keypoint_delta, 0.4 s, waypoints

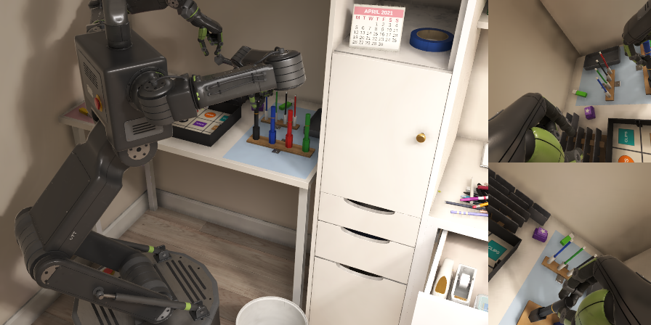R 38 864 1673, 0 100 0, 50 0 87, 6, tips 15 36 124, 24 57 125, 6 57 125, -10 43 55, -22 42 51. L -115 760 1861, 0 100 0, -98 0 -17, 8, tips 15 -30 124, 15 -63 125, 6 -44 75, -10 -40 66, -22 -39 59. Base. Camera 1006, 0 55 84, 100 0 0

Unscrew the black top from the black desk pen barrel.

R500501501499499506501499493t500500500i500501500m500501500r500500500l500500500 L500500500495500500504500501t499500500i499499500m500499499r500500499l500500500 B500500500
